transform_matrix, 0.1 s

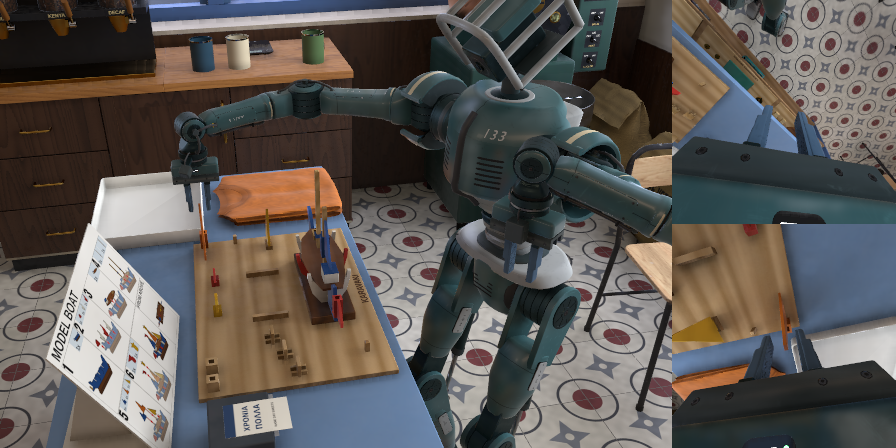R 556 -492 1006, 1 1 -100, 93 -36 0, 32. L 270 299 1153, -1 0 -100, -26 96 0, 32. Base. Camera 1048 955 1809, -45 -74 -50, -85 53 -1
right matrix: 0.360 0.933 0.007 0.556 0.933 -0.360 0.012 -0.492 0.013 0.002 -1.000 1.006; gripper: 0.032
left matrix: -0.964 -0.265 -0.008 0.270 -0.265 0.964 0.000 0.299 0.008 0.002 -1.000 1.153; gripper: 0.032
base: 0.000 0.000 0.000

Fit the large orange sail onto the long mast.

right matrix: 0.357 0.934 0.006 0.557 0.934 -0.357 0.015 -0.492 0.017 0.000 -1.000 0.984
